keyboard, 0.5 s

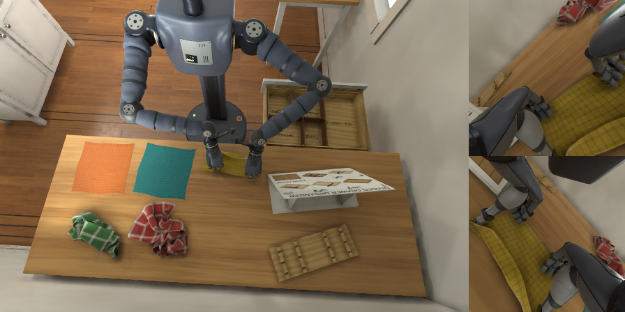R -63 1041 297, -1 100 3, 25 3 -97, 64, tips 6 -23 118, 21 56 126, 4 55 125, -13 56 121, -28 59 109. L 84 1041 257, 0 100 3, 14 -3 99, 65, tips 6 25 117, 21 -56 125, 4 -56 125, -12 -57 122, -28 -59 109. Base. Camera 1202, 1 95 30, 100 -1 0

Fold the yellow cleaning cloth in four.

R> r4 w2 k4 e1 l1 z2 thumb 1 -1 0 L> r3 w2 k4 j1
